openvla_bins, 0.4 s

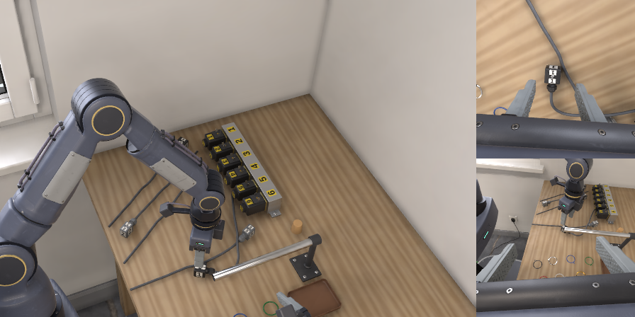R 30 282 1157, -45 -24 86, 84 -45 31, 110. L -86 220 1536, -10 69 72, 13 -71 70, 54. Camera 1376, 7 -67 -74

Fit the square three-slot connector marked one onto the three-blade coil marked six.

128 128 128 128 128 128 255 130 136 131 135 123 136 126
